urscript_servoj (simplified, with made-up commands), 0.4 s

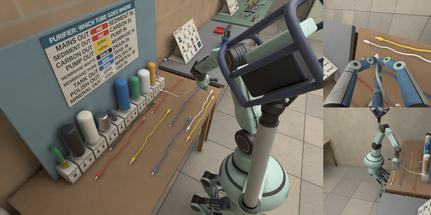R joints 35 19 107 -41 39 -77, 332 -399 933, -11 -53 -84, 25 80 -54, 3, tips 0 -10 148, 6 7 146, -7 7 146. Torso joints 204. Base. Camera 30 704 1766, 37 -63 -68, -86 -51 0
servoj([0.6179, 0.3337, 1.8724, -0.7071, 0.6846, -1.3464])
rq_move(250)
set_thumb([0.000, -0.010, 0.148])
set_index([0.006, 0.007, 0.146])
set_middle([-0.007, 0.007, 0.146])
set_torso([0.204])
set_base([0.000, 0.000, 0.0000])

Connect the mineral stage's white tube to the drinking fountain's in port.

servoj([0.6951, 0.2647, 1.9950, -0.7880, 0.1848, -1.6706])
rq_move(232)
set_thumb([0.000, 0.018, 0.129])
set_index([-0.004, -0.011, 0.135])
set_middle([0.003, -0.013, 0.135])
